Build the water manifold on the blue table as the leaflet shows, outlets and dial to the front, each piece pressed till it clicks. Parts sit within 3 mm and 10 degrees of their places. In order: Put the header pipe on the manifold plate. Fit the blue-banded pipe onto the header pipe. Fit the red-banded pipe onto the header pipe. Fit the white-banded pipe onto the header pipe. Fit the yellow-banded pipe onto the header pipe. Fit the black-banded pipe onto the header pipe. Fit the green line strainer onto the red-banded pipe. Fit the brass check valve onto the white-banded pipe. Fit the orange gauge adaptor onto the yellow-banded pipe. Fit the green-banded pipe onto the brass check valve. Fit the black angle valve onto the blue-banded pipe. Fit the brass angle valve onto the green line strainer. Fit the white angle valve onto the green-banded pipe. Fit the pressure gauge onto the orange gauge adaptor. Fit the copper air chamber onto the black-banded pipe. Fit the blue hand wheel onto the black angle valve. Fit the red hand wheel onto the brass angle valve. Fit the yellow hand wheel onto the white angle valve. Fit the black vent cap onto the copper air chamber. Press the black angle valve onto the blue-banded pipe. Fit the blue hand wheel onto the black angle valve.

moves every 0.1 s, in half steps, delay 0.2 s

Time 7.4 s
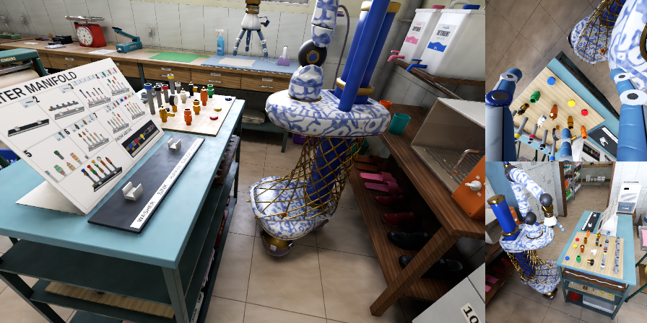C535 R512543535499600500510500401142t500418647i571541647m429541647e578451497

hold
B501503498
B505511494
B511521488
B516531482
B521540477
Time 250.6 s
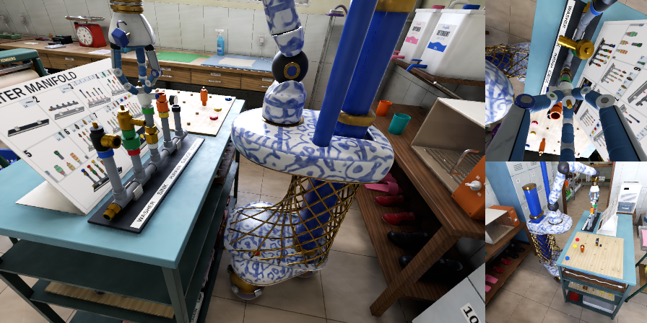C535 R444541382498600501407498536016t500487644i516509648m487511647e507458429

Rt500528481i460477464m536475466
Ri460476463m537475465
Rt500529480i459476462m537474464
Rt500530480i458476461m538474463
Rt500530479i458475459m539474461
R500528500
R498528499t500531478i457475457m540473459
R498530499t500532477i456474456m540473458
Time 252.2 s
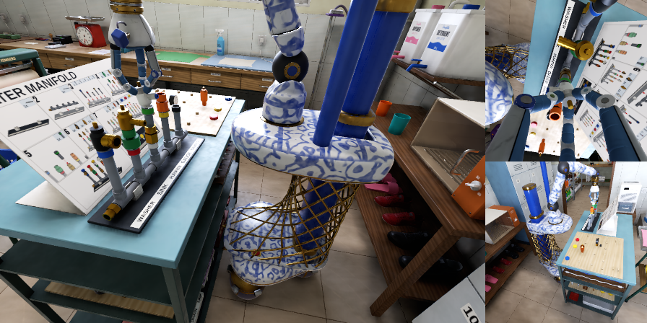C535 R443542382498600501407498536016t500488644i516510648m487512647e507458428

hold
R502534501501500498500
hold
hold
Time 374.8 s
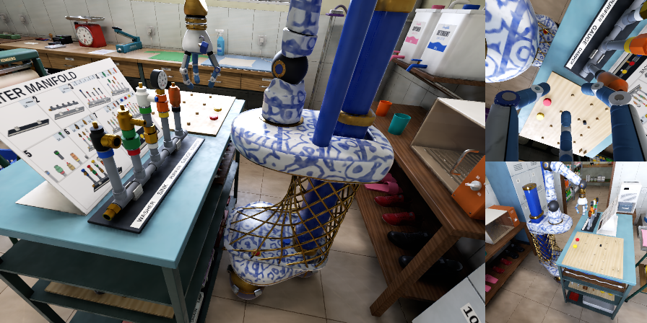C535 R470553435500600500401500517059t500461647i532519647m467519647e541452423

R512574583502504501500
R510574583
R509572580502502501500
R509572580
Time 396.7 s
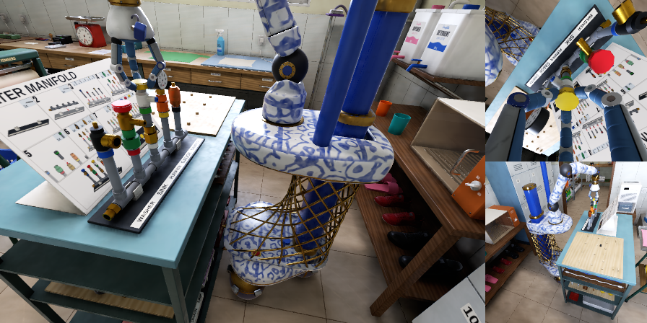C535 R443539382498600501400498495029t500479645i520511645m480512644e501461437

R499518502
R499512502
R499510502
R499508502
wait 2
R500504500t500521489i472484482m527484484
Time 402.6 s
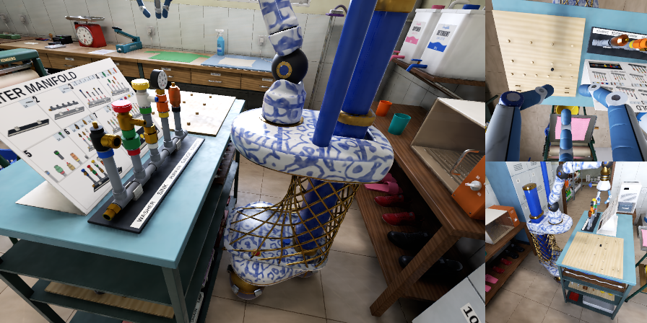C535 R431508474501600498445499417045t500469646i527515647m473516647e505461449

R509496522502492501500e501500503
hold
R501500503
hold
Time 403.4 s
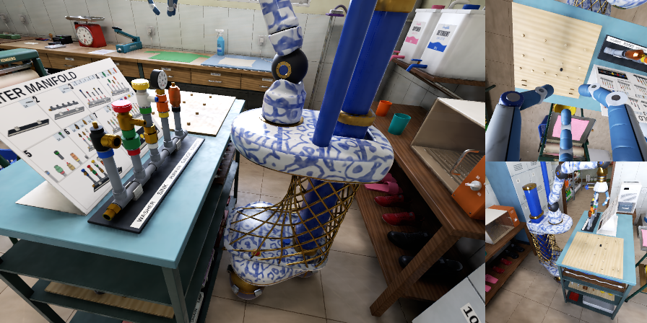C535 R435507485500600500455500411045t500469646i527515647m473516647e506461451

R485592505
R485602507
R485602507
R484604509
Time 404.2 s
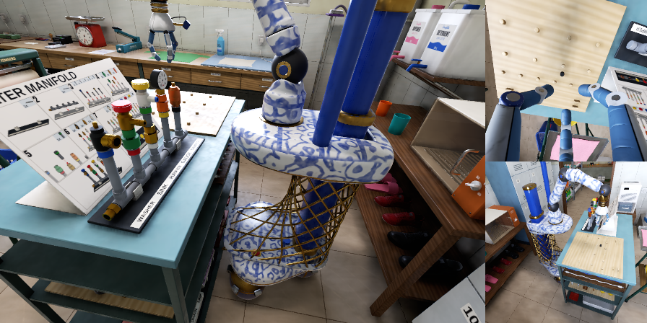C535 R428548489500600500455500411045t500469646i527515647m473516647e500465454

R485602507
R485598507
R485594507
R486586508
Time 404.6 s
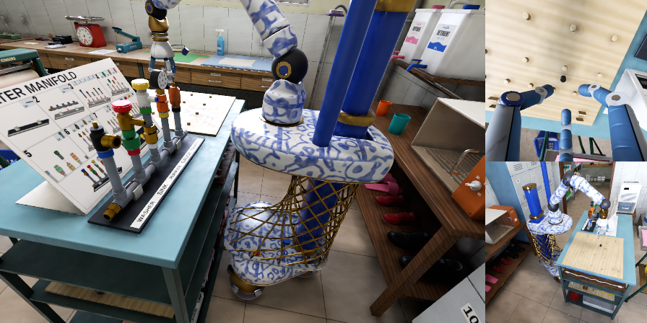C535 R425571490500600500455500411045t500469646i527515647m473516647e492472459

R489572507
R492554504
R495538502
R497520501
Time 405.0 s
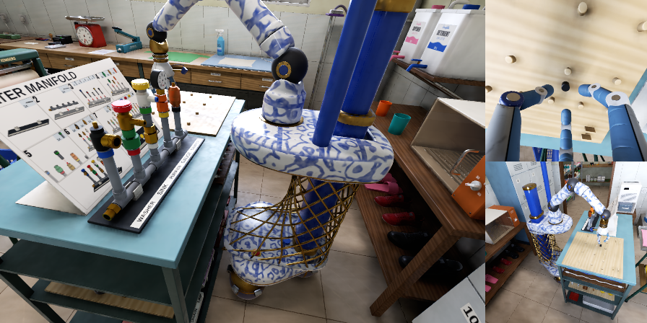C535 R422589492501600500455500411045t500469646i527515647m473516647e484481463

hold
hold
hold
hold
R498512499t500504500i495497500m505497500
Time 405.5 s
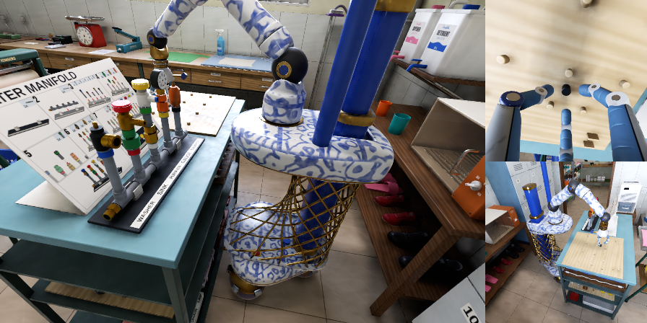C535 R421592492500600500455500411045t500469646i527515647m473516647e482483464

R498524499
R498526499t500504500i495497500m505497500
R500524500t500504501i495497500m505497500
R500518500t500504501i495497500m505497500
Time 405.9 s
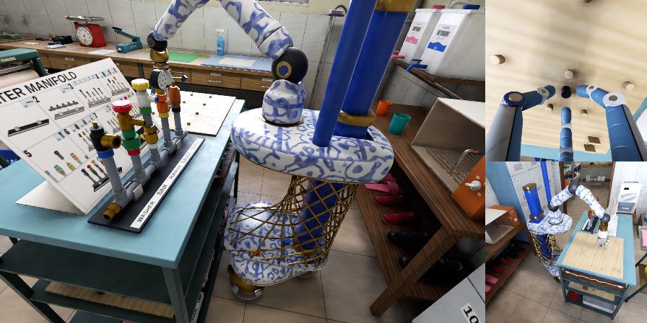C535 R421596492500600500455500411037t500473646i523513647m477513647e481485464

R500512500t500505500i495497500m505497500
Rt500506500i495497500m505497500
Rt500506500i495497500m505497500
Rt500506500i495497500m505497500
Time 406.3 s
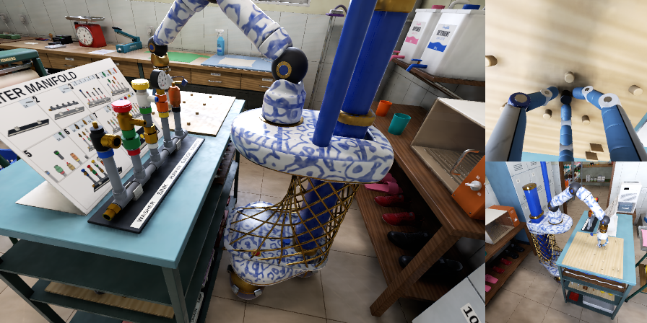C535 R421599492500600500455500411025t500478647i517510647m483510647e480487465

Rt500506500i495497500m505497500
Rt500506500i495497500m505497500
Rt500505497i493496496m507496496
Rt500513493i483490489m517490489
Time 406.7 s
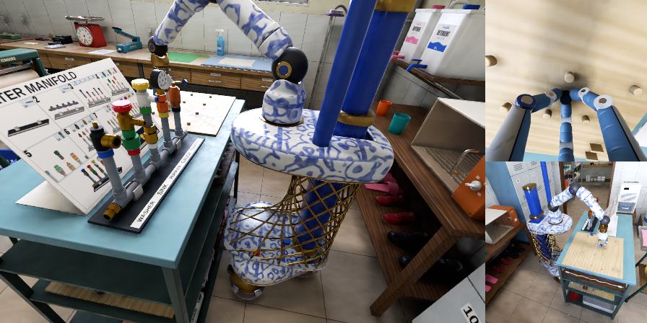C535 R421599492500600500455500411014t500484648i513507648m487508648e480487465

Rt500520488i475485481m525485481
Rt500521487i475485480m525485480
Ri476485481m524485481
R500496500i477485482
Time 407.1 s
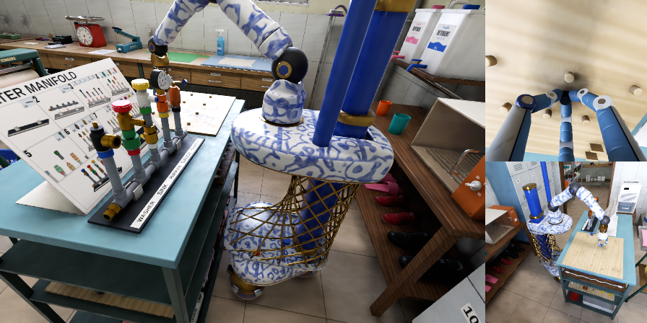C535 R421599492500600500455500411010t500485647i510507646m489507646e480487465

R501474498m524486482
R503448492
R512428473
R521418454
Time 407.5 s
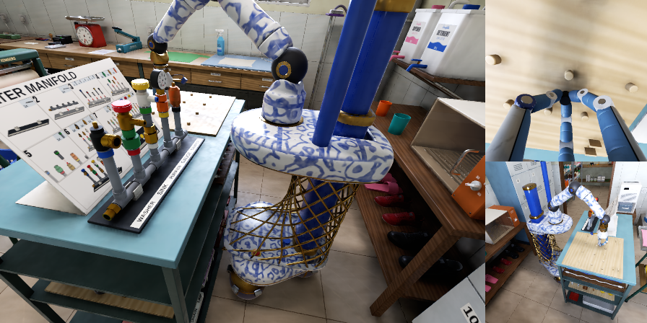C535 R421595491500600500455500411010t500485646i510507646m490507646e480486465

R526420439501502498500
R530424430
R531428426
R531430426498502499500i478484482m523485482
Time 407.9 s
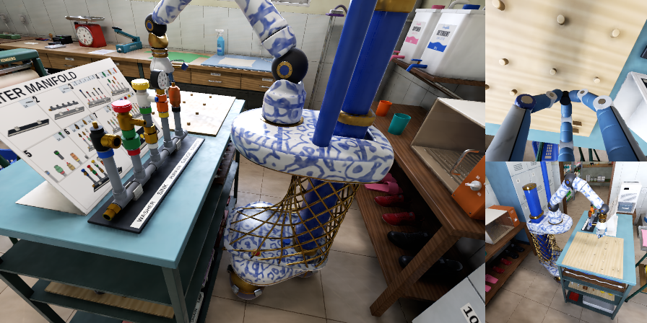C535 R425578481500600501454501411010t500485646i510507646m490507646e488474457

R534432425
R534432425499502497500
R532432424
R533434422499502497500
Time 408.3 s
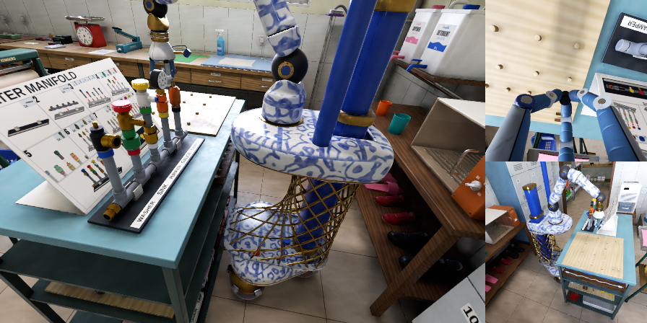C535 R432563465499600500453500412010t500485646i510506646m490506646e500463448

R532434424
R532434424
R533434421501502498500
R533436421
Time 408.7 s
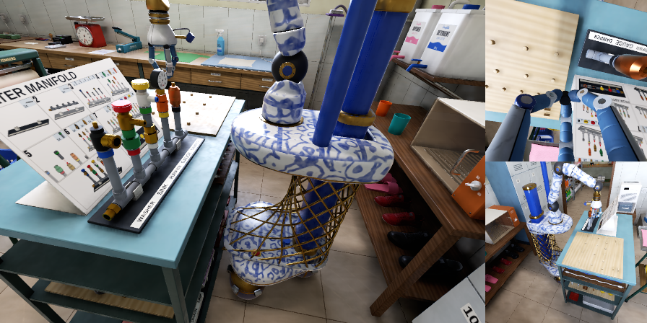C535 R439549448500600500452500412010t500485646i510506646m490506646e513456439

R532440424498502499500
R530448430
R528462436
R522482446i478484483m522485483
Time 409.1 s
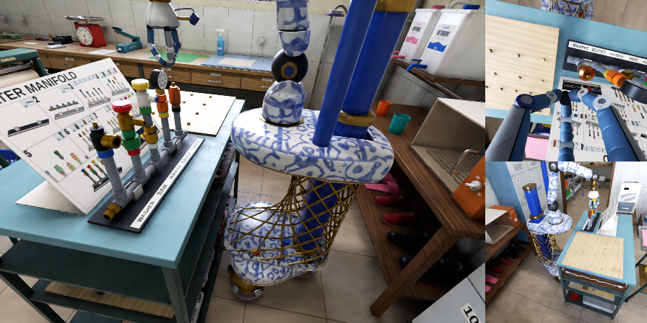C535 R446535432500600501450500413010t500485646i510506646m490506646e524453434

R515504465
R508516484
R502514494
hold
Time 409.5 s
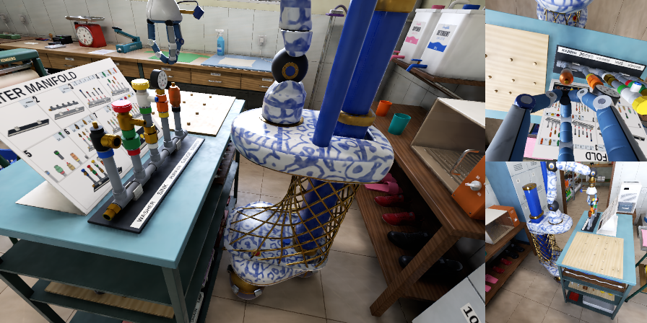C535 R451533422500600500450500413010t500485646i510506646m489506646e529452432

hold
hold
Ri479483483
hold
hold
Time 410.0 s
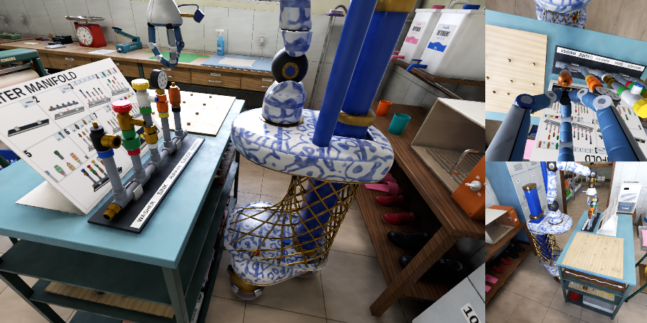C535 R451534421500600500450500413010t500485646i510506646m489506646e529452432

R499518502503500499500
R499534502
R497540501502500501500
R500538500502500501500
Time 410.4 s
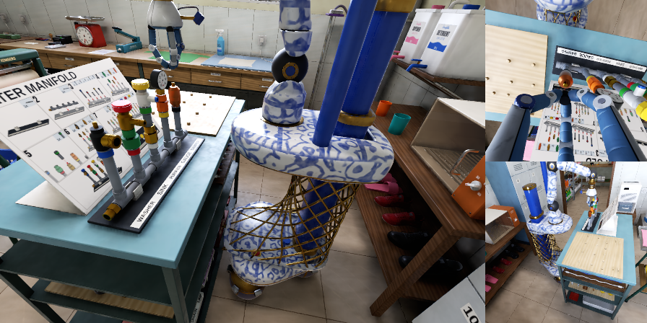C535 R451537422501600501450501413010t500485646i511506646m489506646e528452432

R500532500
R500526500
R500522500
R502518501
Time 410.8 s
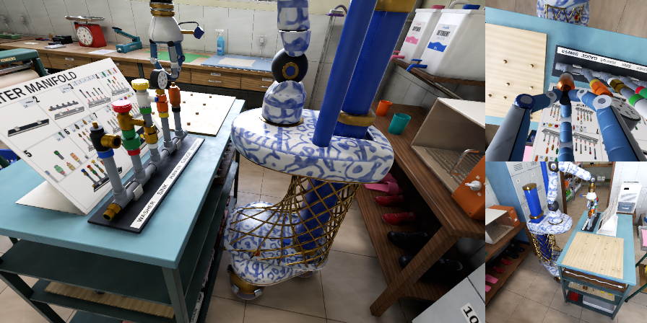C535 R450545422501600502450502413010t500485646i511506646m489506646e525453432

Rt500522487m522484483
R500502500
hold
hold
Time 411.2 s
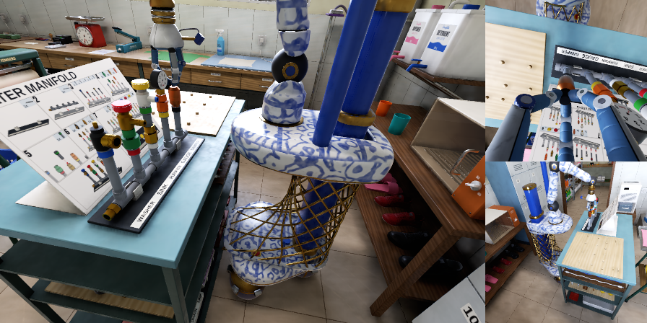C535 R450548422500600502450502413010t500485646i511506646m489506646e524453432

R500506500t500525485i476481480m525483480
R500514500t500527483i473480477m527481477
R500518500t500528482i473480476m528481476
R502520501
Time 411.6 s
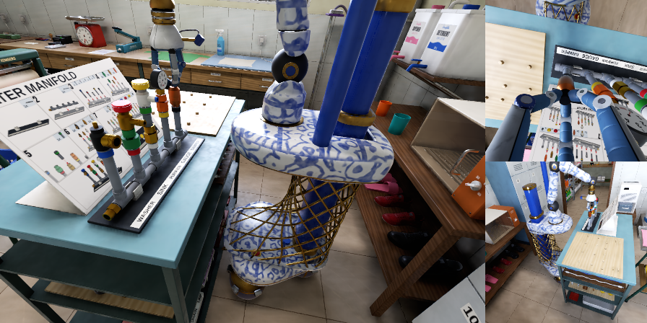C535 R450549422500600502450502413010t500485646i511505646m489506646e524453432

R500524500
R499526502t500527483i470483475m530483475
R499526502
hold
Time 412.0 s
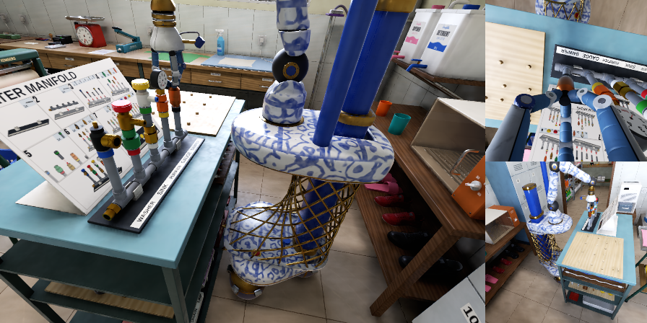C535 R450550422500600502450502413009t500485646i510505644m490505645e523453432

hold
R502518501
R502512501
R500510500
R500506500
hold
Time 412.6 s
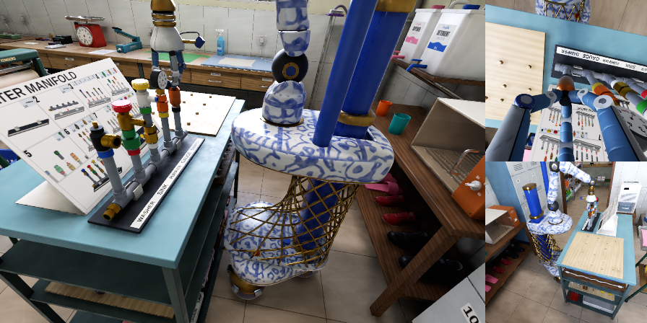C535 R450550422500600502450502413009t500485646i510506645m490506645e523453432

hold
R500504500t500525486i472483478m527483478
R500500500t500522488i475485482m524485482
R500500500t500520489i477486484m522486484
R500498500t500517491i480488487m519488487
Rt500515493i483489489m516489489
Rm517489489
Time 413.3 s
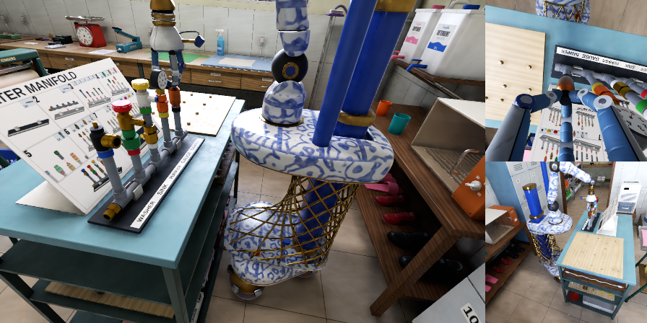C535 R450549422501600502450502413010t500485646i510507646m490507645e523453432

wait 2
R500502500t500508497i491494495m509494495
Rt500500499i499500500m501500500
Rt500499500i501500500m499500500
R500496500t500499500i501501500m499501500
R503476499t500498500i502501500m499501500
R503454497500502500500t500498499m498501499
R509434486500508500500t500492499i508505499m492504499
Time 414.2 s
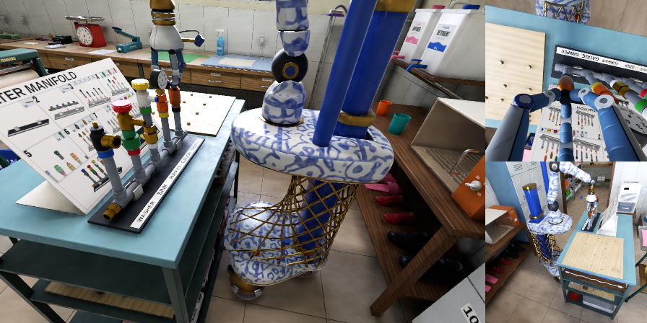C535 R450548422501600502450502413015t500482647i513508646m487508646e523453432

R512424473498516499500t500491500i510506500m490506500
R506432453498522499500m491505501
R494448440498522499500
R481472440498518499500
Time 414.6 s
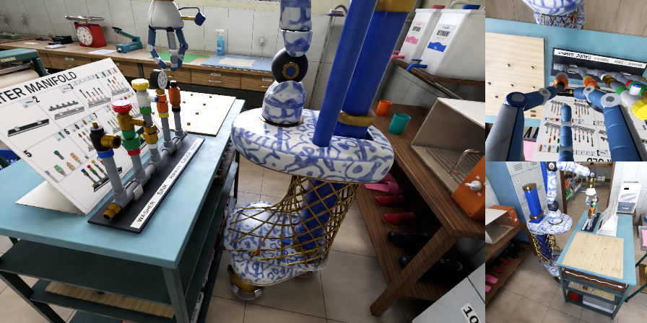C535 R452534417500600501443501418033t500474646i520512646m480512646e529452431

R477492447498514499500i501500500
R476504461
R481508472
R488506485
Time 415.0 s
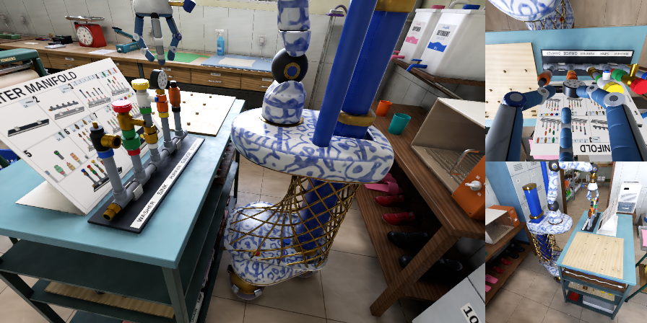C535 R449529405501600500433501425038t500472646i523514646m477514646e525453430

R497502497499500502500
hold
hold
hold
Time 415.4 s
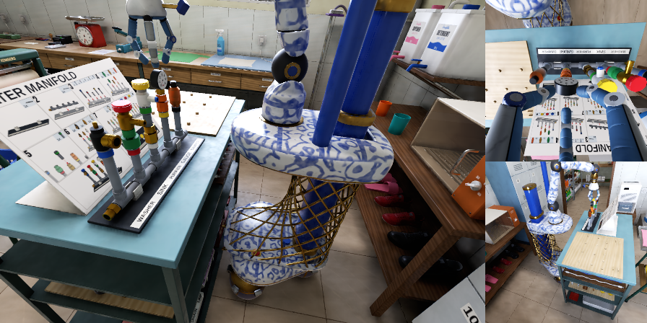C535 R447530402500600500433500426038t500472646i523514646m477514646e522454429

R500504500t500503500i498499500m502499500
R500506500t500505500i496498500m504497500
R500506500
R500502500t500505500i496498500m504497500
Rt500505500i496498500m504498500
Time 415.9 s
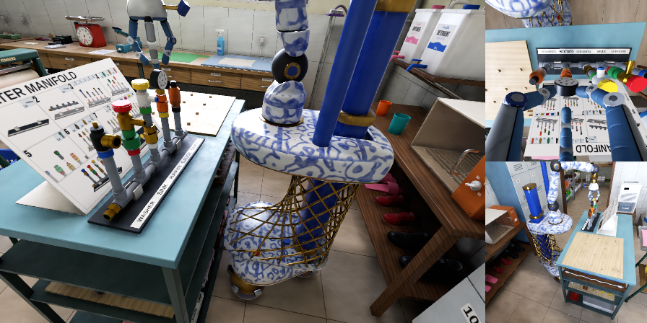C535 R447530402500600500433500426034t500475646i522513646m478513647e522453429

Rt500505500i496498500m504498500
Rt500505500i496497500m504498500
Rt500505500i496497500m504498500
R500502500t500505500i496497500m504498500
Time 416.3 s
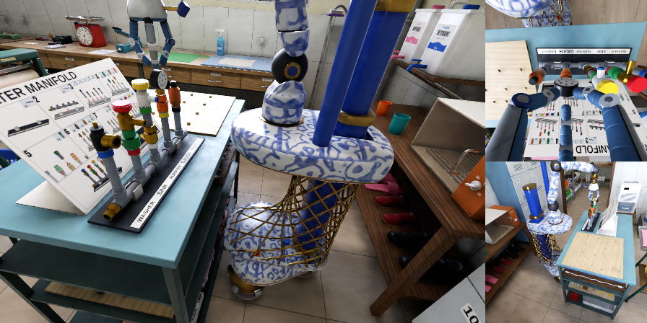C535 R447531402500600500433500426023t500481646i517510646m483510647e522453429

R500504500t500505500i496498500m504498500
R500508500t500505500i496498500m504497500
R499512502t500505500i496498500m505497500
R499514502t500505500i496497500m505497500
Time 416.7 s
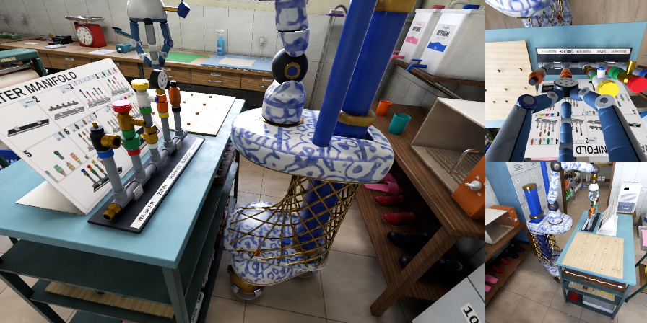C535 R447531402500600500433500426012t500487647i513507647m487508647e522454429

R497516501t500505500i496497500m505497500
R498520499i496497500m501500500
R497526501i495497500
R497528501
